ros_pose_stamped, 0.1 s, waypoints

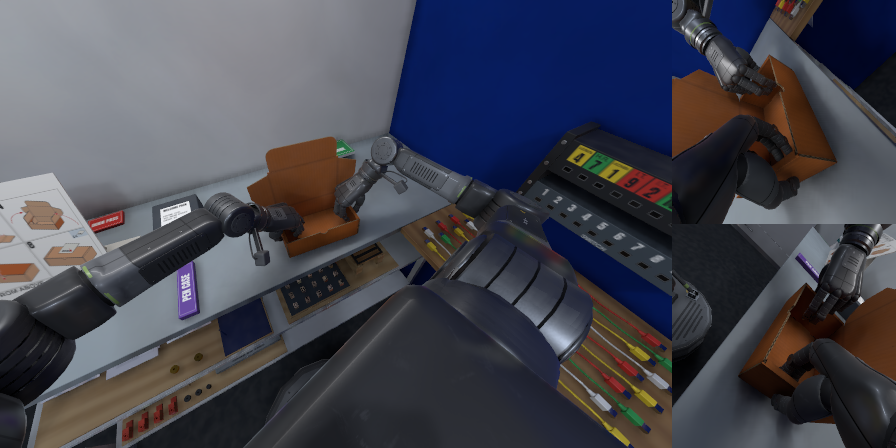R 376 -405 884, 7 -6 -100, 30 95 -3, 6, tips 14 35 125, 24 56 125, 6 55 124, -10 44 55, -22 41 51. L 435 -217 889, 29 -8 -96, 18 98 -2, 27, tips 15 -26 124, 23 -68 125, 6 -68 125, -10 -43 57, -22 -42 52. Base. Head -42 49. Camera 61 -56 1402, 47 -44 -77, -67 -74 2
right_pose: {position: {x: 0.3765, y: -0.4045, z: 0.8838}, orientation: {x: 0.149, y: 0.988, z: -0.023, w: 0.037}}
right_gripper: {position: 0.0058}
right_thumb: {thumb_x: 0.0145, thumb_y: 0.0345, thumb_z: 0.1246}
right_index: {index_x: 0.0236, index_y: 0.0557, index_z: 0.1247}
right_middle: {middle_x: 0.0060, middle_y: 0.0550, middle_z: 0.1240}
right_ring: {ring_x: -0.0101, ring_y: 0.0436, ring_z: 0.0552}
right_little: {little_x: -0.0220, little_y: 0.0413, little_z: 0.0511}
left_pose: {position: {x: 0.4349, y: -0.2168, z: 0.8887}, orientation: {x: 0.088, y: 0.985, z: -0.025, w: 0.148}}
left_gripper: {position: 0.0274}
left_thumb: {thumb_x: 0.0152, thumb_y: -0.0256, thumb_z: 0.1238}
left_index: {index_x: 0.0234, index_y: -0.0684, index_z: 0.1249}
left_middle: {middle_x: 0.0064, middle_y: -0.0677, middle_z: 0.1245}
left_ring: {ring_x: -0.0103, ring_y: -0.0430, ring_z: 0.0568}
left_little: {little_x: -0.0219, little_y: -0.0418, little_z: 0.0516}
base: {forward: 0.0000, left: 0.0000, turn_left: 0.000}
head: {pan: -0.734, tilt: 0.856}

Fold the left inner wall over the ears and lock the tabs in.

right_pose: {position: {x: 0.3741, y: -0.4054, z: 0.8806}, orientation: {x: 0.150, y: 0.988, z: -0.022, w: 0.036}}
right_gripper: {position: 0.0000}
right_thumb: {thumb_x: 0.0144, thumb_y: 0.0437, thumb_z: 0.1216}
right_index: {index_x: 0.0228, index_y: 0.0537, index_z: 0.1239}
right_middle: {middle_x: 0.0058, middle_y: 0.0515, middle_z: 0.1224}
right_ring: {ring_x: -0.0103, ring_y: 0.0435, ring_z: 0.0553}
right_little: {little_x: -0.0213, little_y: 0.0415, little_z: 0.0517}
left_pose: {position: {x: 0.4359, y: -0.2145, z: 0.8870}, orientation: {x: 0.095, y: 0.981, z: -0.009, w: 0.168}}
left_gripper: {position: 0.0075}
left_thumb: {thumb_x: 0.0162, thumb_y: -0.0346, thumb_z: 0.1218}
left_index: {index_x: 0.0235, index_y: -0.0641, index_z: 0.1241}
left_middle: {middle_x: 0.0065, middle_y: -0.0621, middle_z: 0.1235}
left_ring: {ring_x: -0.0097, ring_y: -0.0426, ring_z: 0.0572}
left_little: {little_x: -0.0215, little_y: -0.0418, little_z: 0.0516}
base: {forward: -0.0001, left: 0.0000, turn_left: -0.001}
